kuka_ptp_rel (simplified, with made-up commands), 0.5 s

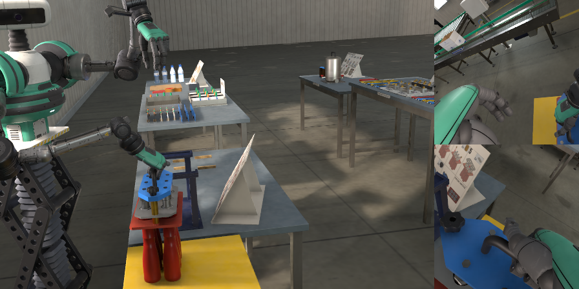R joints 31 42 -35 99 57 -70 15, 489 -167 306, -21 17 -96, 92 37 -14, 0, tips 54 100 78, 23 44 62, 5 45 54, -13 42 49, -26 33 57. L joints 84 3 -43 80 56 -99 18, 500 -75 663, 0 0 -100, -75 66 0, 46, tips 15 -16 124, 24 -77 125, 6 -78 125, -10 -40 66, -22 -40 59. Torso joints 441. Base. Camera 926 -1426 799, -17 95 -28, 99 16 -5

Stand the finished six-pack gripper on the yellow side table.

R: PTP_REL {A1 -1.95, A2 -0.63, A3 -0.09, A4 -1.90, A5 0.27, A6 3.10, A7 -1.56}
L: PTP_REL {A1 0.06, A2 -0.11, A3 -0.05, A4 -0.66, A5 -0.02, A6 0.28, A7 -0.38}
